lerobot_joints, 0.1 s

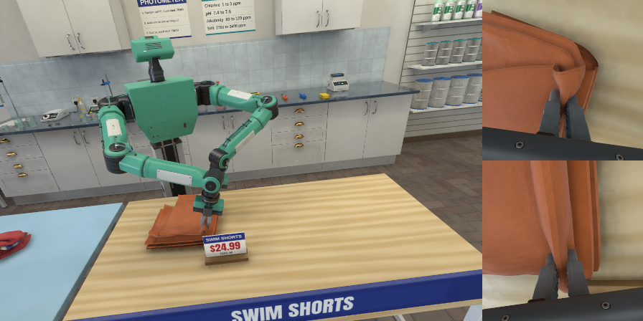R joints 76 8 -95 58 -101 93 -98, 668 -60 78, -13 -25 -96, 46 84 -28, 11. L joints 83 28 -110 101 91 -58 42, 508 42 76, -13 -23 -96, 46 84 -27, 7. Torso joints 708. Base. Camera 1460 -276 741, -80 41 -44, 49 87 -8
{"right_j1.pos": 75.8, "right_j2.pos": 7.5, "right_j3.pos": -95.1, "right_j4.pos": 58.5, "right_j5.pos": -101.4, "right_j6.pos": 93.0, "right_j7.pos": -98.4, "right_grip.pos": 10, "left_j1.pos": 82.9, "left_j2.pos": 27.7, "left_j3.pos": -109.6, "left_j4.pos": 100.8, "left_j5.pos": 90.9, "left_j6.pos": -57.9, "left_j7.pos": 42.1, "left_grip.pos": 6, "t1.pos": 707.9, "forward.pos": 0.0, "left.pos": 0.0, "turn_left.pos": 0.0}

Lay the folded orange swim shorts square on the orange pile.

{"right_j1.pos": 75.4, "right_j2.pos": 7.2, "right_j3.pos": -95.2, "right_j4.pos": 57.6, "right_j5.pos": -101.6, "right_j6.pos": 92.5, "right_j7.pos": -98.9, "right_grip.pos": 7, "left_j1.pos": 82.2, "left_j2.pos": 27.6, "left_j3.pos": -109.6, "left_j4.pos": 100.1, "left_j5.pos": 91.2, "left_j6.pos": -57.8, "left_j7.pos": 41.3, "left_grip.pos": 4, "t1.pos": 707.9, "forward.pos": 0.0, "left.pos": -0.1, "turn_left.pos": 0.0}
